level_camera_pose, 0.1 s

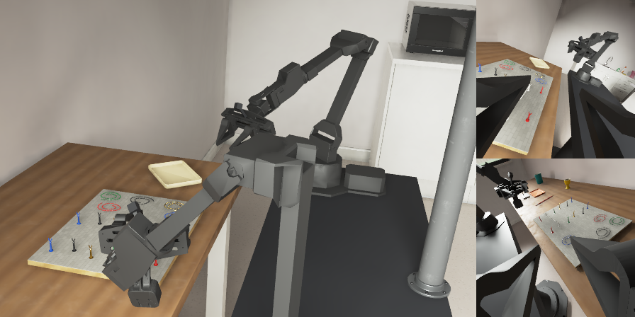R -3 457 1204, -57 44 -69, -78 -1 63, 41. L -120 474 859, 12 8 99, 99 -12 -11, 66. Camera 629, 2 38 93, 100 -6 0
R499614551443544431422499563041 L470618465512508599599488489066

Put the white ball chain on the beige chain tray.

R492618543451554432419499558036
